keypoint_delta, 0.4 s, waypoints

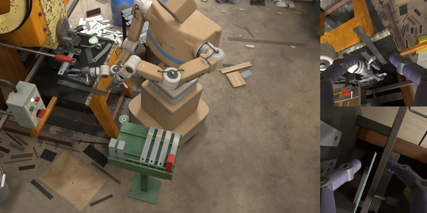R -508 1624 1332, -100 8 -4, -7 -95 -30, 36, tips 0 -27 146, 0 26 147. L -201 1481 1134, -41 88 23, -63 -9 -77, 46, tips 0 32 146, 0 -31 147. Base. Camera 1655, 4 83 56, 100 -5 0

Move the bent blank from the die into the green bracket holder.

R496500502498491497500509502t500506500i500494500 L500500500497500496502501503t500500500i500500500 B500500500
